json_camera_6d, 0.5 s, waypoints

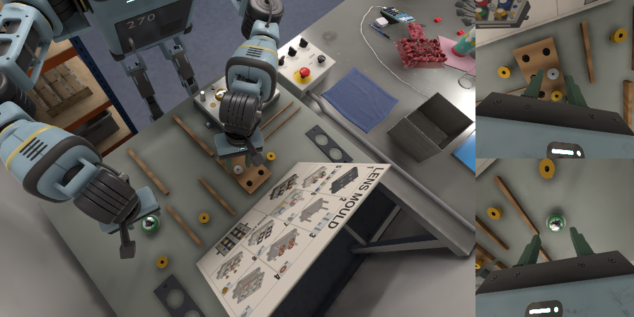R -231 146 605, -5 39 92, -87 43 -23, 58. L 2 18 687, -1 57 82, -97 21 -15, 43. Base. Camera 712, 6 -39 -92
{"right": {"position": [-0.231, 0.146, 0.605], "rotation": [0.491, 0.810, -0.321, -0.870, 0.435, -0.234], "gripper": 0.058}, "left": {"position": [0.002, 0.018, 0.687], "rotation": [0.259, 0.795, -0.548, -0.966, 0.208, -0.154], "gripper": 0.043}, "base": [0.000, 0.000, 0.000]}

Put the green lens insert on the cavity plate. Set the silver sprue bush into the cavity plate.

{"right": {"position": [-0.235, 0.158, 0.615], "rotation": [0.492, 0.808, -0.324, -0.869, 0.433, -0.238], "gripper": 0.058}, "left": {"position": [0.002, 0.017, 0.687], "rotation": [0.259, 0.796, -0.548, -0.966, 0.208, -0.155], "gripper": 0.043}, "base": [0.000, 0.000, 0.000]}
